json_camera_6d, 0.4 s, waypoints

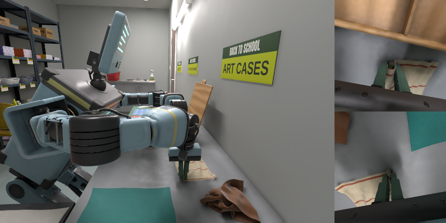R 59 236 645, -2 96 29, -100 0 -7, 6. L 49 185 860, -1 98 21, 100 0 7, 16. Base. Camera 398, 2 -97 -23
{"right": {"position": [0.059, 0.236, 0.645], "rotation": [0.065, 0.293, -0.954, -0.998, 0.004, -0.066], "gripper": 0.006}, "left": {"position": [0.049, 0.185, 0.860], "rotation": [-0.066, -0.207, 0.976, 0.998, 0.000, 0.067], "gripper": 0.016}, "base": [0.000, 0.000, 0.000]}

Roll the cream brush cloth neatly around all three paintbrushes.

{"right": {"position": [0.058, 0.218, 0.641], "rotation": [0.065, 0.286, -0.956, -0.998, 0.010, -0.065], "gripper": 0.001}, "left": {"position": [0.049, 0.167, 0.855], "rotation": [-0.068, -0.207, 0.976, 0.998, 0.001, 0.070], "gripper": 0.009}, "base": [0.000, 0.000, 0.000]}
